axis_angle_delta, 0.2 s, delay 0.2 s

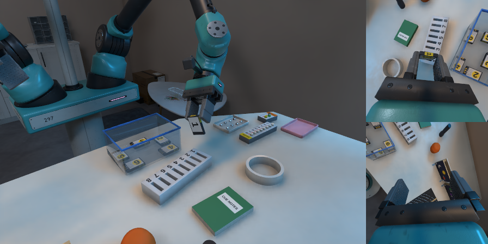R 600 -275 300, 54 31 -78, 83 -35 44, 94. L 697 74 131, 36 -66 -66, -93 -20 -31, 34. Camera 1059 -303 383, -66 60 -45, 68 73 -3

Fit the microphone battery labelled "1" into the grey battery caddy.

right position: 0.0 0.0 0.0
left position: 2.3 0.8 -3.3; rotation: -0.33 0.86 -0.40 15.4; gripper: 0.0
